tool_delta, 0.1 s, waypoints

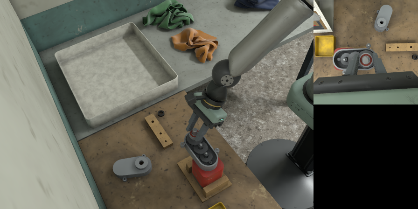R 49 787 493, -39 89 -24, -53 0 85, 34. Camera 987, -7 79 61, 100 9 0

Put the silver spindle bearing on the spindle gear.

R496500507500500500468
